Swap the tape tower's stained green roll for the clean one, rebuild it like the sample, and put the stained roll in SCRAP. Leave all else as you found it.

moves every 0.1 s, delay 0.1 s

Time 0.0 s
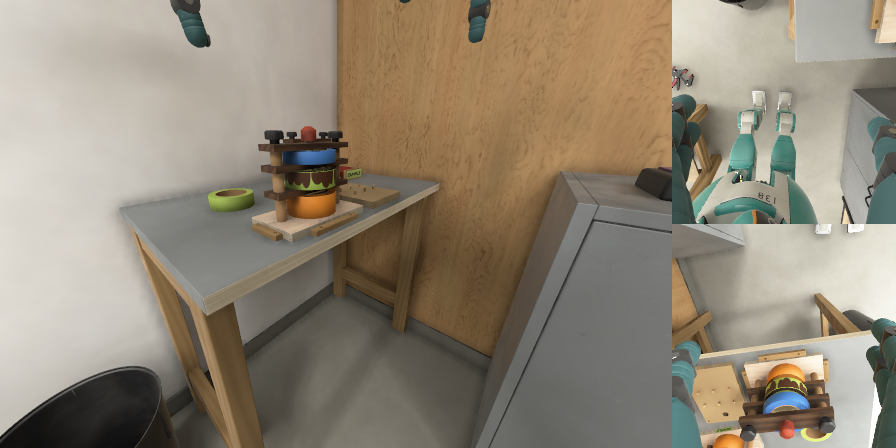C522 R531469326500600499428500430126t500425646i512574647m488574647e597444323 L457478300500600500573500569126t500575645i512426647m488426647e417431237 E456522

hold
E510498
E533494
E559489
E572487
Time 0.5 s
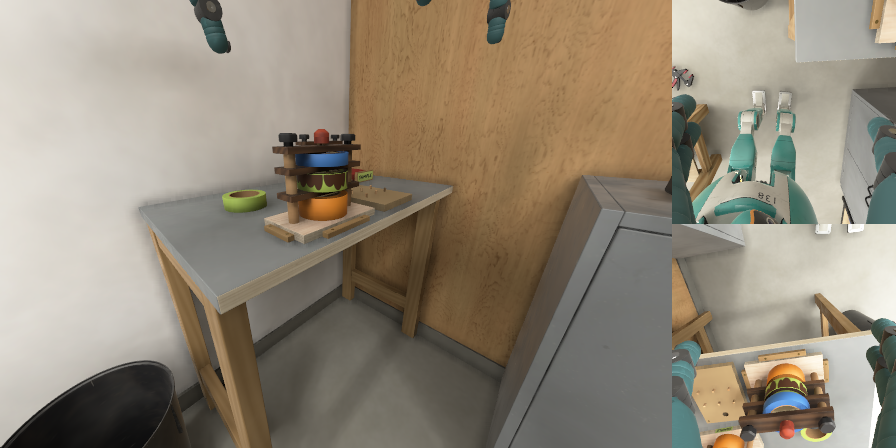C521 R538469323500600499423500436126t500425646i512574647m488574647e604445316 L462478303500600500578500563126t500575645i512426647m488426647e418431244 E461521

E563489
hold
hold
hold
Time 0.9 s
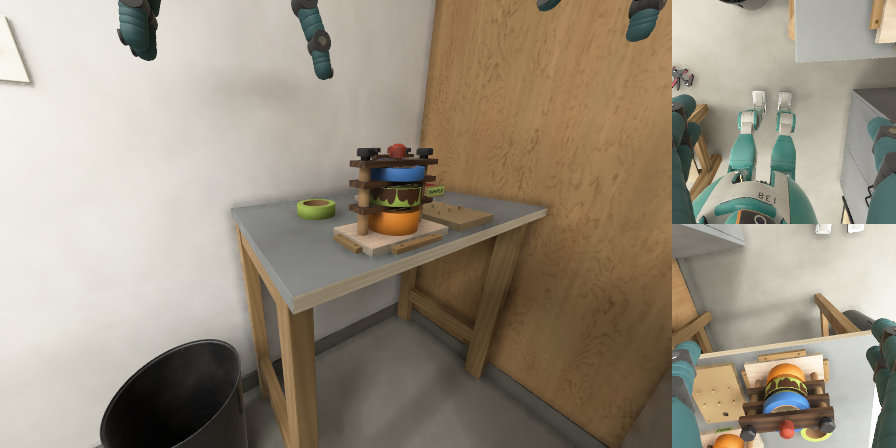C518 R560470311500600499410500457126t500425646i512574647m488574647e623446288 L482479310500600500591500542126t500575645i512426647m488426647e424432263 E475519

hold
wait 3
B500499500
B501497501
B503493502
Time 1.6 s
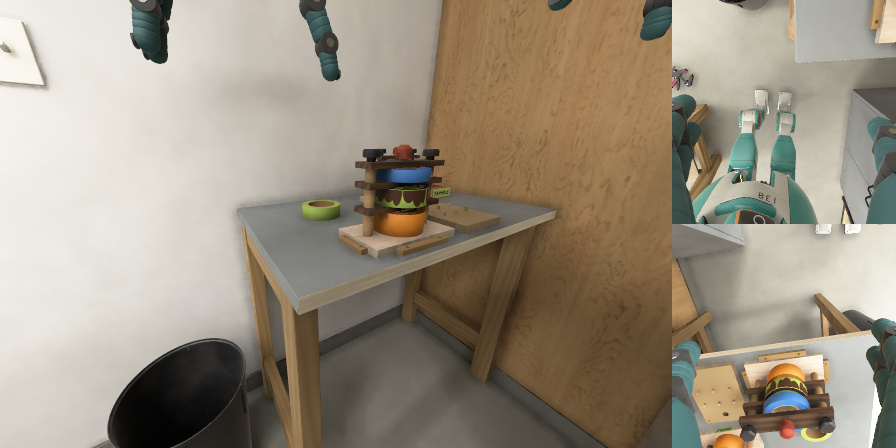C518 R561470310500600499409500458126t500425646i512574647m488574647e623446287 L483479310500600500591500541126t500575645i512426647m488426647e424432264 E475518

B504489504
B506485505
B507481506
B508478507
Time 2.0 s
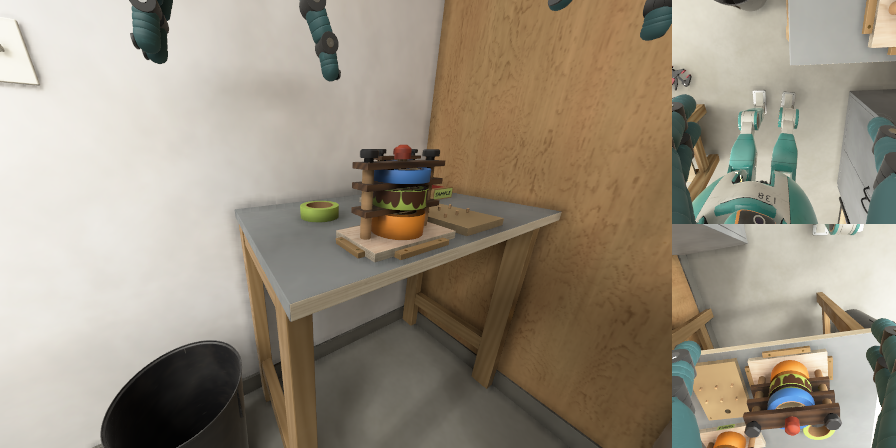C518 R561470310500600499409500458126t500425646i512574647m488574647e623446286 L483479310500600500591500541126t500575645i512426647m488426647e424432264 E475518

B509475509
B511472510
B512469510
B512467510
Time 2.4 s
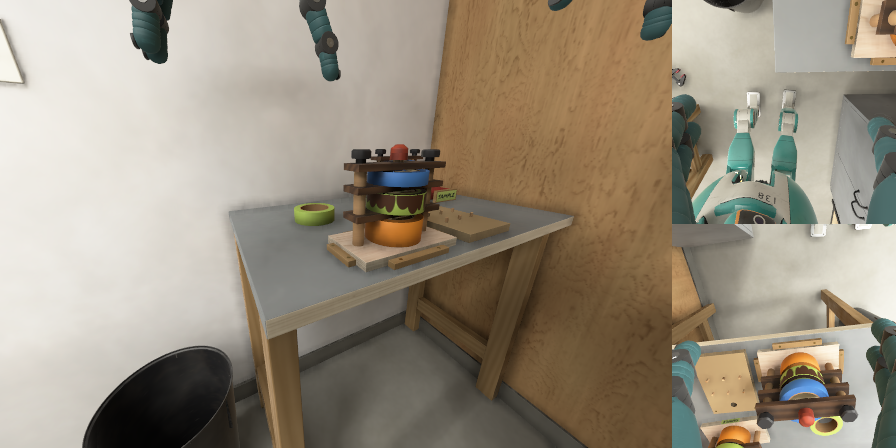C518 R561470310500600499409500458126t500425646i512574647m488574647e622446285 L483479310500600500591500541126t500575645i512426647m488426647e423432263 E475518

B513466511
B514465512
B514463513
B514462513
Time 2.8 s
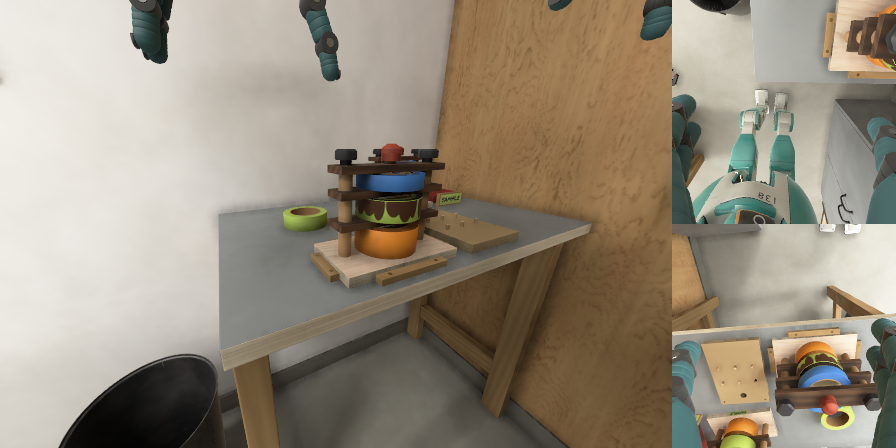C518 R561470310500600499409500458126t500425646i512574647m488574647e622446284 L483479310500600500591500541126t500575645i512426647m488426647e423432263 E475518

B514463512
B514463512
B514463512
B513465512
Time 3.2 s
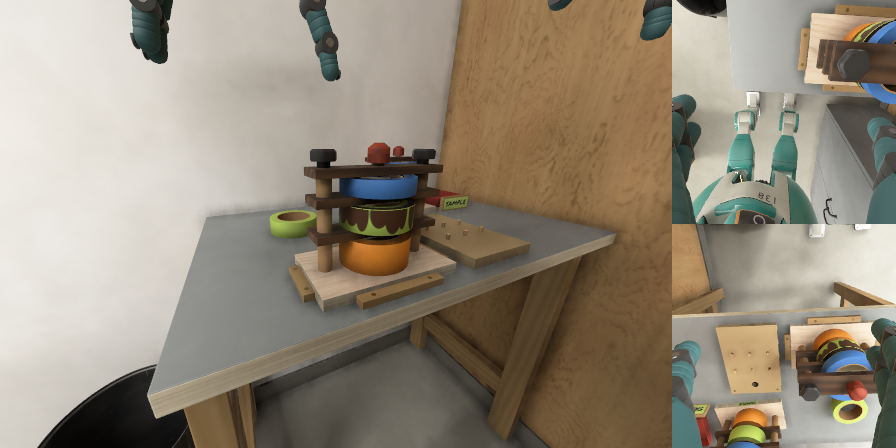C518 R561470310500600499409500458126t500425646i512574647m488574647e622446284 L483479310500600500591500541126t500575645i512426647m488426647e423432263 E475518

B513466511
B512468511
B511470510
B510473509
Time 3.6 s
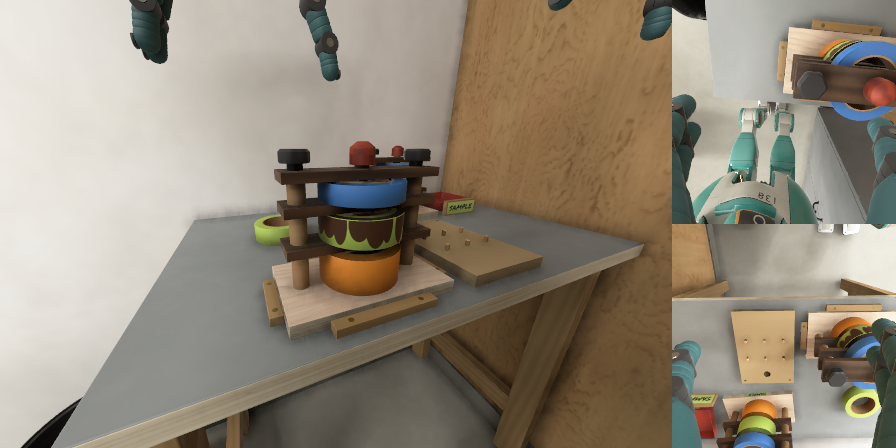C518 R561470310500600499409500458126t500425646i512574647m488574647e622446285 L483479310500600500591500541126t500575645i512426647m488426647e423432263 E475518

B509476508
B508479507
B507482506
B506486505
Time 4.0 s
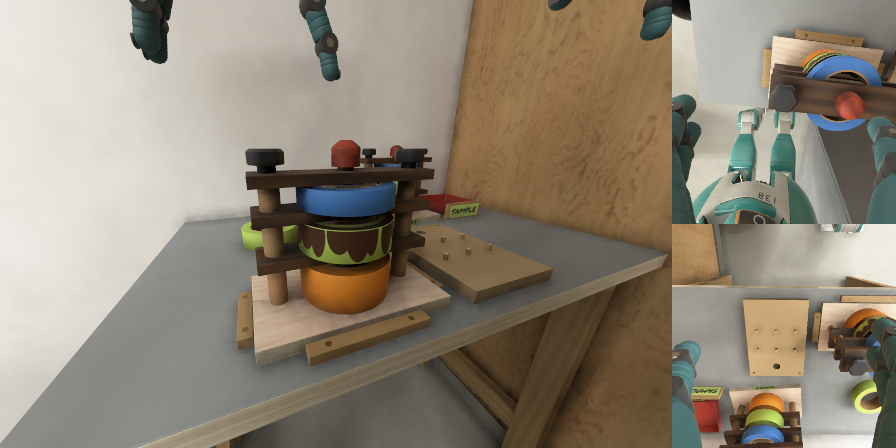C518 R561470310500600499409500458126t500425646i512574647m488574647e623446285 L483479310500600500591500541126t500575645i512426647m488426647e424432263 E475518

B504490503
B502494502
hold
hold
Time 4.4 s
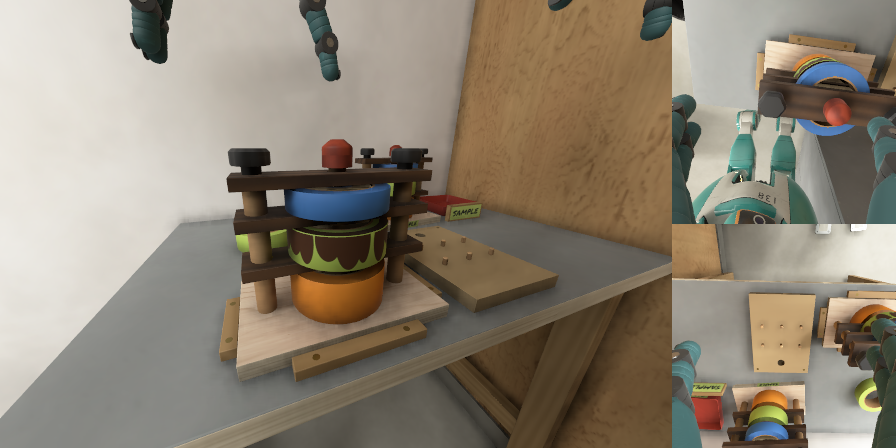C518 R561470310500600499409500458126t500425646i512574647m488574647e623446286 L483479310500600500591500541126t500575645i512426647m488426647e424432264 E475518

hold
hold
hold
hold
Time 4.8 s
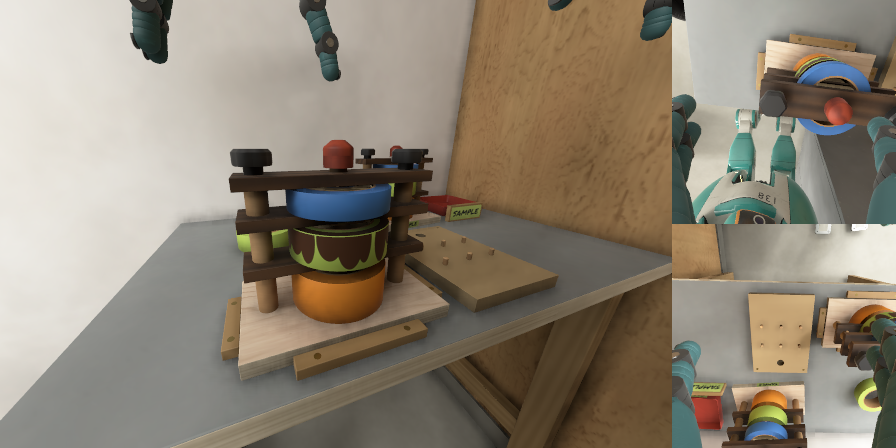C518 R561470310500600499409500458126t500425646i512574647m488574647e623446286 L483479310500600500591500541126t500575645i512426647m488426647e424432264 E475518

hold
R499500501500498500500
R498501502499496501500
R497501502499494502500e499502502
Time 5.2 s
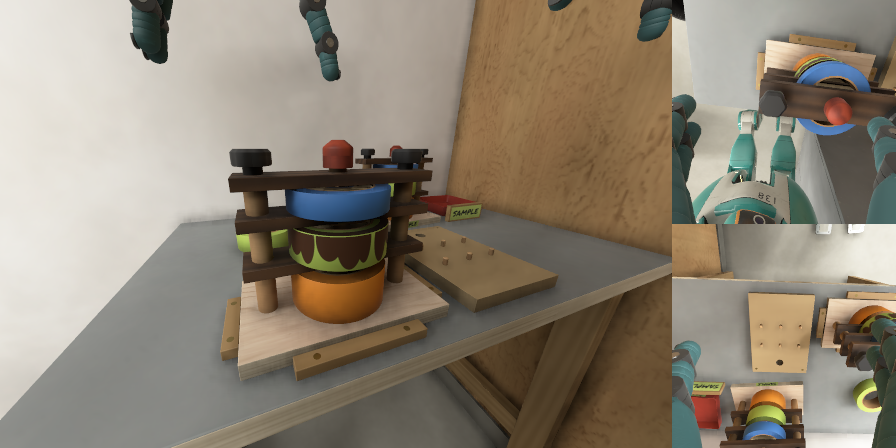C518 R561470310500600499410499456126t500425646i512574647m488574647e623445286 L483479310500600500591500541126t500575645i512426647m488426647e424432264 E475518

R496501503499492502500
R495502504499490502500e499501503
R494501505499488503500e498502505
R492502506499487504500e499502504
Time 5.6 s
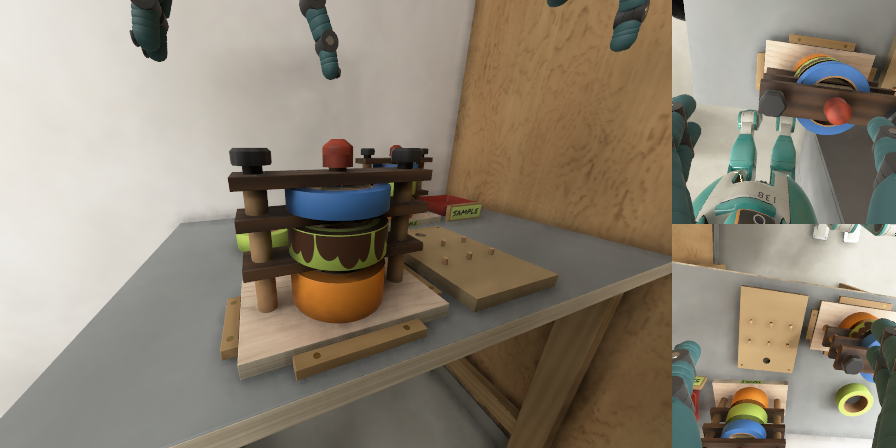C518 R559471312497600497417496444126t500425646i512574647m488574647e623445287 L483479310500600500591500541126t500575645i512426647m488426647e424432264 E475518

R492502506499485504500e498501504
R492502506499484504500e498500504
R491502507500483505500e497498503
R490501508500482506500e497498503
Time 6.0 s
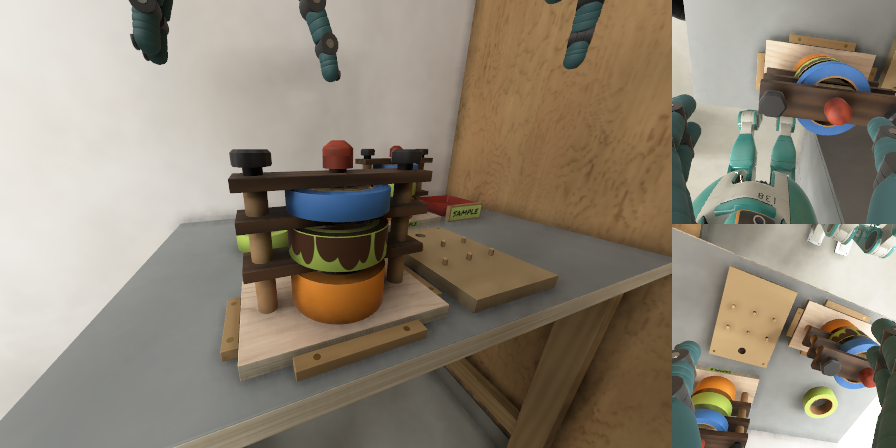C518 R555472314491599494433490427126t500425646i512574647m488574647e622446289 L483479310500600500591500541126t500575645i512426647m488426647e424432264 E475518

R490502508500481506500e496498504
R490501508501481506500e497497503
R490501508502481506500e497497503
R490501508502480506500e497497503
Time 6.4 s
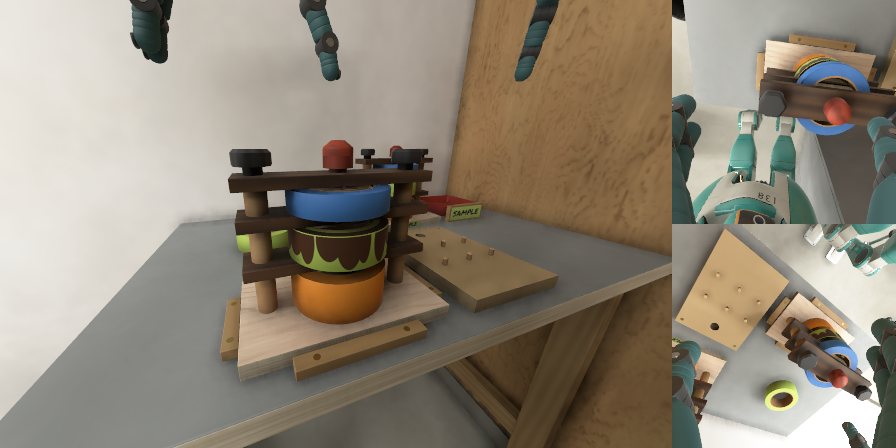C518 R551472318484598491458485410126t500425646i512574647m488574647e620445290 L483479310500600500591500541126t500575645i512426647m488426647e424432264 E475518

R491501509503480506500e497496502
R491501509503481506500e497496502
R492501508503482505500e497496502
R492500507504483505500e497495501
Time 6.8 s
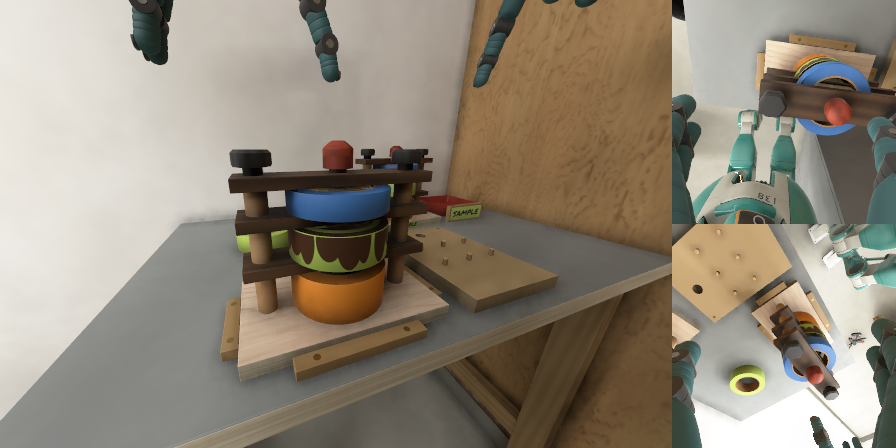C518 R546473322478597489488486402126t500425646i512574647m488574647e619444292 L483479310500600500591500541126t500575645i512426647m488426647e424432264 E475518

R493500507504484505500e498495500
R494500506504485505500e498497501
R494500506503486505500e498497501
R495500506503487504500e498496500
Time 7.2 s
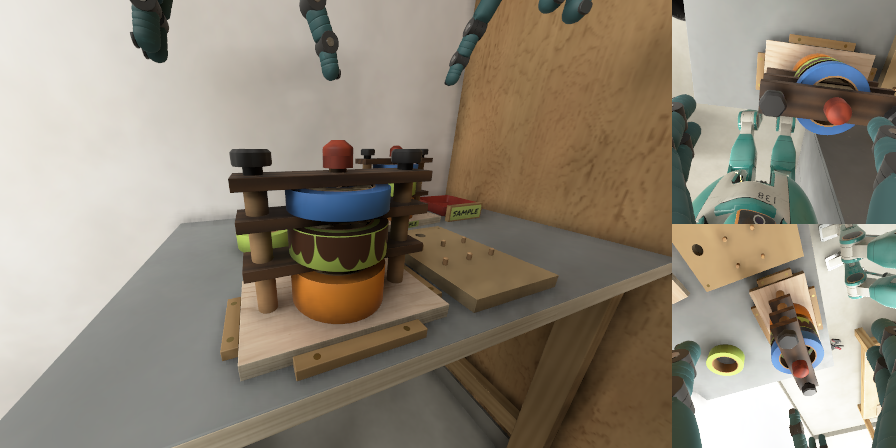C518 R543473324474596489513492401126t500425646i512574647m488574647e618442293 L483479310500600500591500541126t500575645i512426647m488426647e424432264 E475518

R496500505504489503500e499497500
R497500504503491503500e499497500
R498500504503492503500e499496499
R498500503502494502500
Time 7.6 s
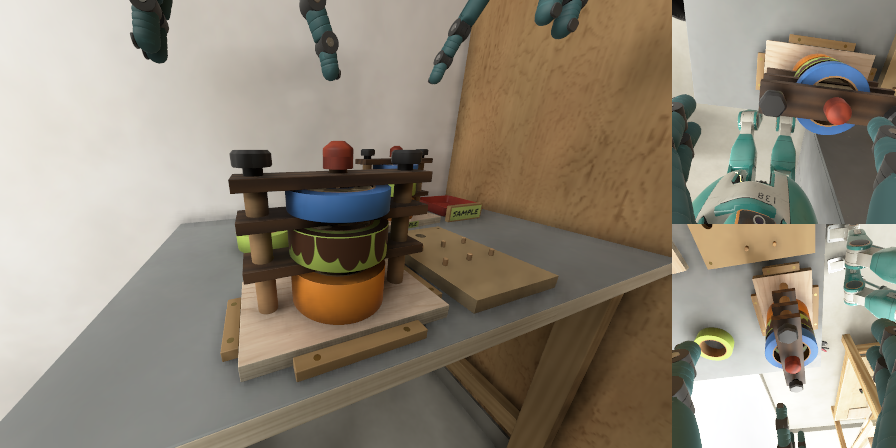C518 R541473327471595488529497404126t500425646i512574647m488574647e617441293 L483479310500600500591500541126t500575645i512426647m488426647e424432264 E475518

R499500502502496501500
R499500502501497501500
hold
hold
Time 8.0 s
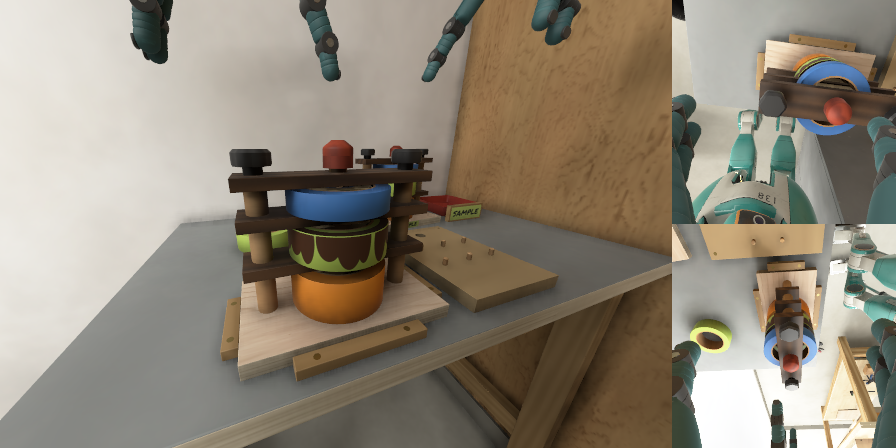C518 R541472328469594488535500406126t500425646i512574647m488574647e617440293 L483479310500600500591500541126t500575645i512426647m488426647e424432264 E475518

L499500500500497500500t500498500i500502500m500502500
L499500499500494500500t500490500i500510500m500510500
L498499498500490500500t500488500i500512500m500512500
L497499498500486500500t500489500i500511500m500511500
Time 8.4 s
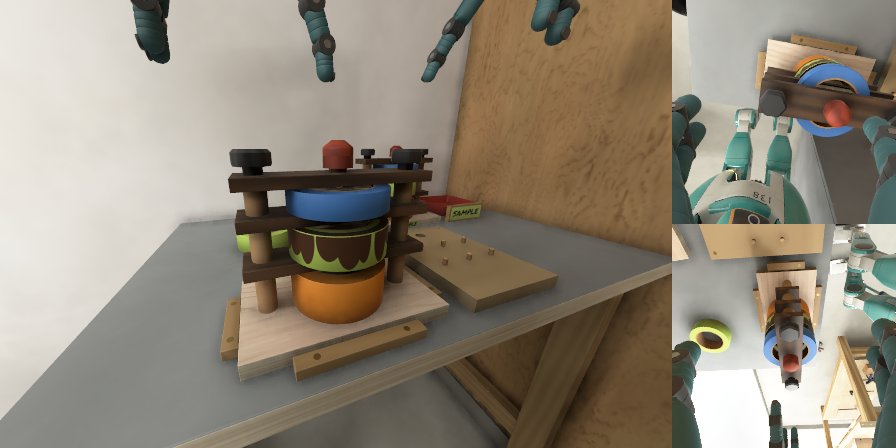C518 R541472328469594488535500406126t500425646i512574647m488574647e617440293 L482479310500600500588500547119t500569646i512432647m488432647e424432264 E475518

L497499497500484500500t500492500i500511500m500511500
L497499497500483500500t500494500i500511500m500511500
L497498497500483500500t500495500i500511500m500511500
L497499497500483500500t500494500i500504500m500504500
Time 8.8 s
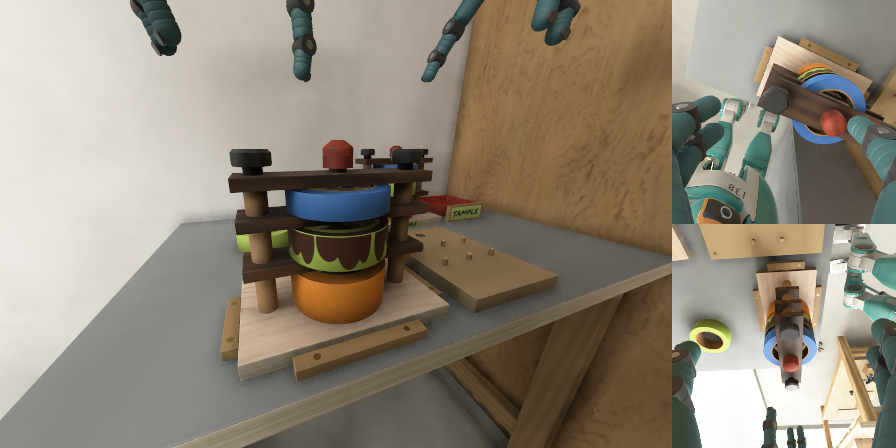C518 R541472328469594488535500406126t500425646i512574647m488574647e617440293 L481479308500600500574500567095t500558646i512446647m488446647e423430262 E475518

L497499497500483500500t500493500i500504500m500504500
L497498497500483500500t500497500i500503500m500503500
L497498497500482500500t500484500i500517499m500517499
L497499497500483500500t500498500i500501500m500501500
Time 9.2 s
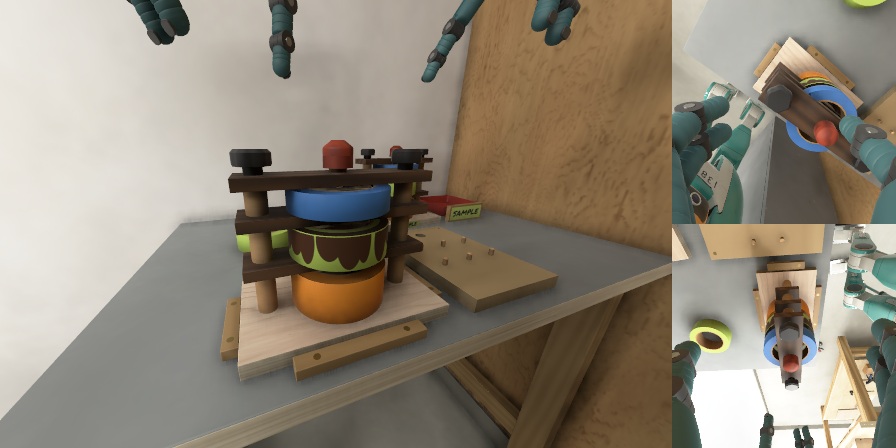C518 R541472328469594488535500406126t500425646i512574647m488574647e617440293 L480478307500600500554500584083t500552646i512452647m488452647e421429261 E475518

L496499498500483500500t500491500i500506500m500506500
L496499498500483500500t500504499i500493500m500493500
L497499497500483500500t500503499
L497499497500483500500
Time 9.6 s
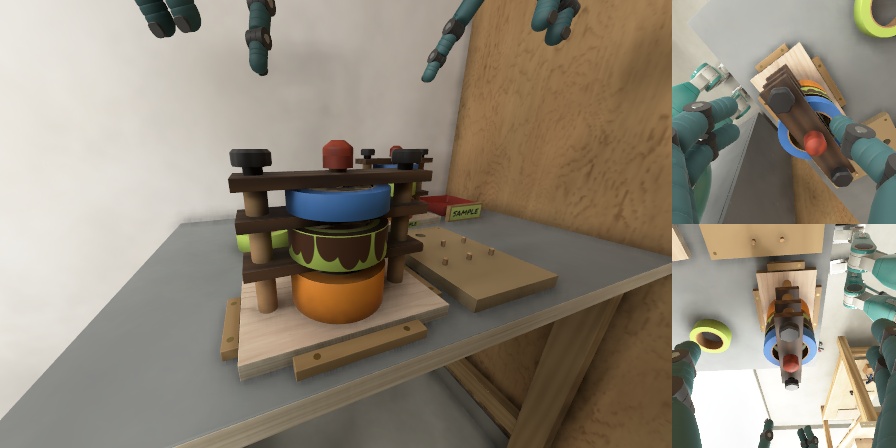C518 R541472328469594488535500406126t500425646i512574647m488574647e617440293 L478477306500600500526500596076t500547646i512454647m488454647e420426259 E475518

L497499497500483500500i500497500m500497500
L497499497500483500500
L497498497500483500500
L497498497500483500500e499492494
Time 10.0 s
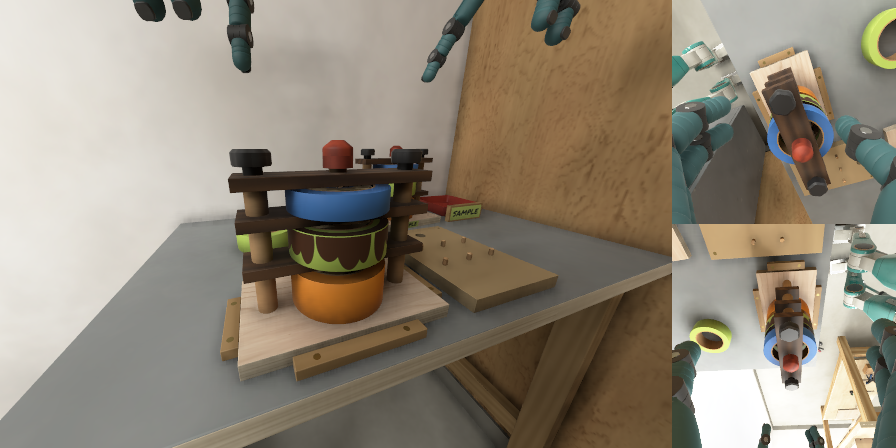C518 R541472328469594488535500406126t500425646i512574647m488574647e617440293 L477477305500600500503500600080t500549645i512452647m488452647e419425258 E475518

L497499497500483500500
L496499497500483500500
L497499498500484499500
L498499498500487500500
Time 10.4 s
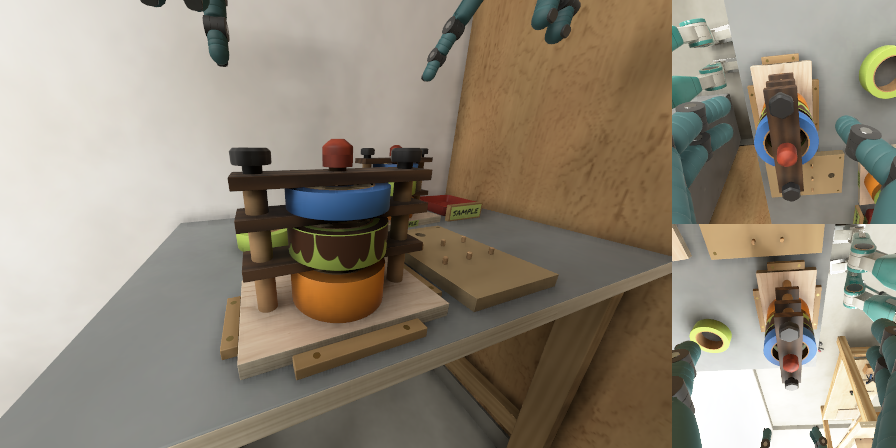C518 R541472328469594488535500406126t500425646i512574647m488574647e617440293 L475476303500600500477500597080t500549645i512452647m488452647e418422255 E475518

L498499498500491500500
L499500499500494500500
L499500500
hold
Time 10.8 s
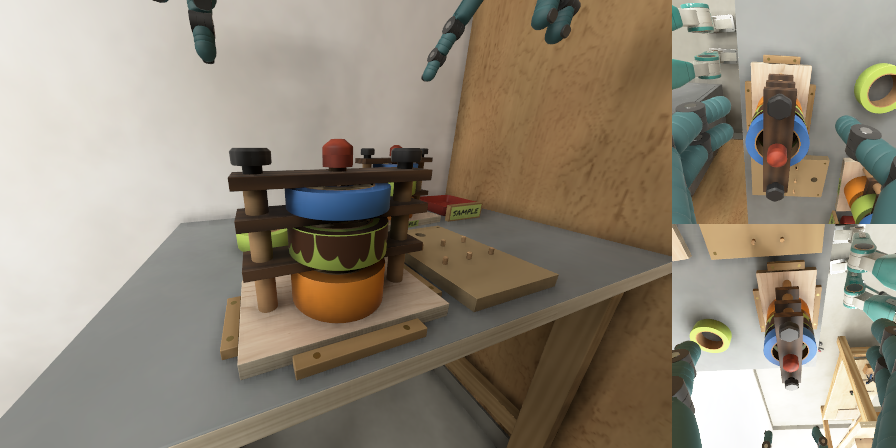C518 R541472328469594488535500406126t500425646i512574647m488574647e617440293 L475476303500600500465500594080t500549645i512452647m488452647e417421254 E475518

hold
hold
R499501499t500508500i500492500m500492500 L507504502t500491500i500508500m500508500
R498502499t500512500i500488500m500488500 L517508506t500487500i500511500m500511500
R497504499t500511500i500489500m500489500 L530514510499500500500i500512500m500512500
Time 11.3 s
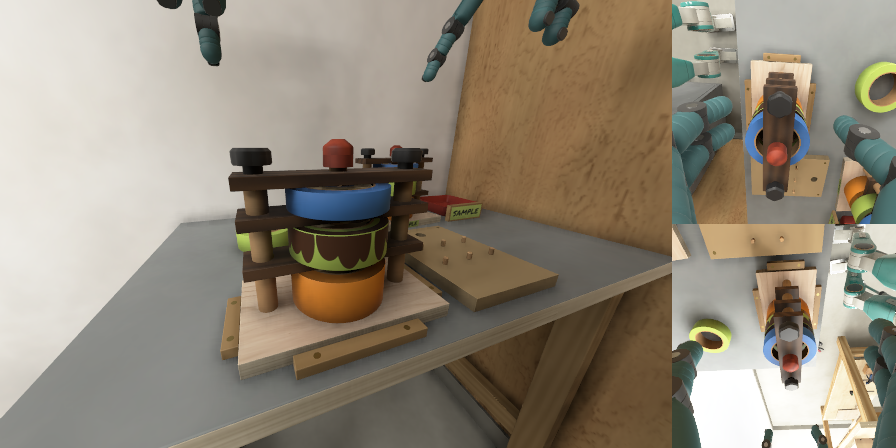C518 R540472327469595488535500406123t500429646i512569647m488569647e617440293 L477477303500600500465500594073t500545645i512455647m488455647e418421255 E475518

R496505498500500501500t500509499i500490499m500490499 L541519514t500499500i500501500m500501500
R494507497t500507500i500489500m500489500 L546522516500501500500t500488498i500510498m500510498
R492509496499500501500t500506500i500489500m500489500 L544524514500501501500t500497500i500504500m500504500
R489511495499500502500t500506500i500488500m500488500 L532530510t500496500i500505500m500505500
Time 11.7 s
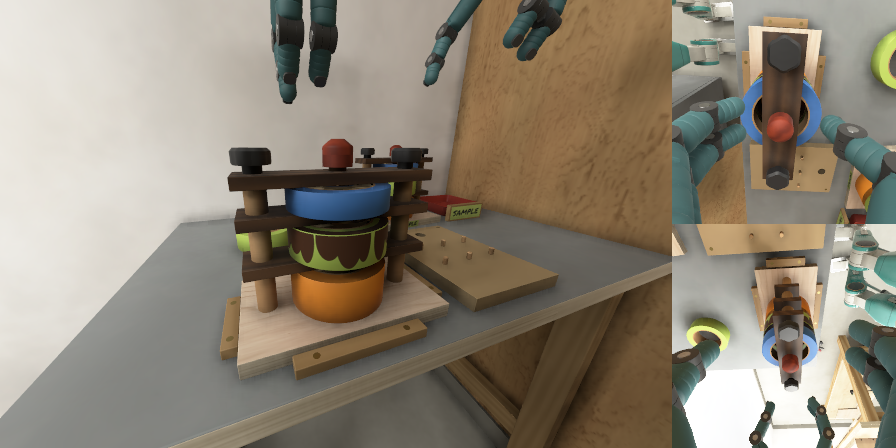C518 R538475326469594488535500406097t500441646i512555647m488555647e617440293 L494485309500600499466501594052t500534645i512465646m488465646e432425263 E475518

R488513495t500507500i500489500m500489500 L518534506t500485497i500512498m500512498
R487514495499500502500t500507500i500489500m500489500 L508528503t500500501i500501500m500501500
R487514495499500503500t500508500i500488500m500488500 L502518501t500503501
R487514494t500508500i500489500m500489500 L500509500
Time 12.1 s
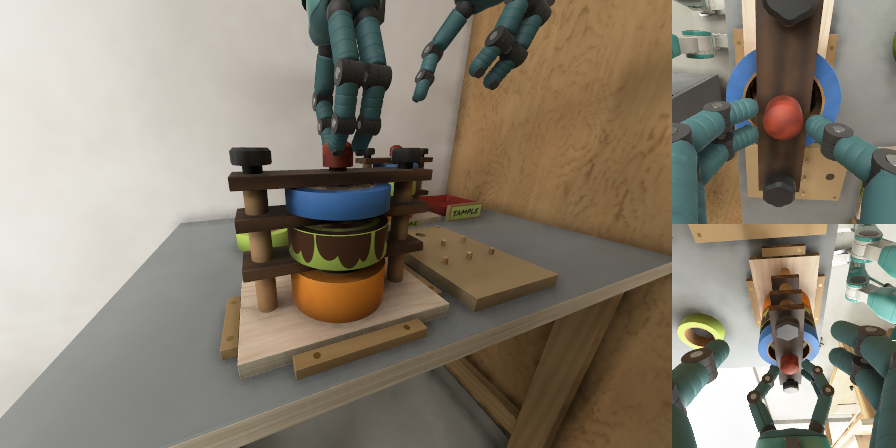C518 R533481324466593487535499406076t500449646i512542647m488542647e616441294 L502498312499600499466501594039t500527645i512472646m488472646e441432269 E475518

R488514494500499502500t500509500i500495500m500495500
R488515495499499502500t500509500i500496500m500496500e498499502
R489516495t500510500
R490515496500500501500t500504499i500495499m500495499
